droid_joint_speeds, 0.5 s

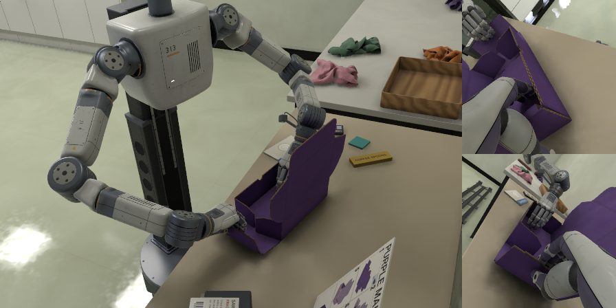R joints 39 50 -50 80 120 -71 -88, 496 -210 73, -3 36 -93, -7 93 36, 0, tips 16 46 120, 18 57 124, 4 58 124, -13 58 122, -29 59 109. L joints 30 42 -51 102 73 -63 -50, 449 120 17, 6 1 -100, -4 100 1, 96, tips 15 12 123, 21 -105 124, 4 -106 125, -13 -107 121, -28 -103 103. Torso joints 721. Base. Camera 1185 -813 964, -60 56 -57, 71 70 -7

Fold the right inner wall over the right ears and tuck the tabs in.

[0.44, -0.10, -0.30, 0.53, -0.72, 0.02, 1.03, 1.00, 0.000, 0.000, 0.000, 0.000, 0.000, 0.000, 0.000, 0.000, 0.000, 0.000, 0.000, 0.000, 0.000, 0.000, 0.000, 0.00, 0.00, 0.00, 0.00, 0.00, 0.00, 0.00, 0.11, 0.000, -0.008, 0.002, 0.000, 0.000, 0.000, 0.000, 0.000, 0.000, 0.000, 0.000, 0.000, 0.000, 0.000, 0.000, 0.000, 0.000, 0.000, 0.000]
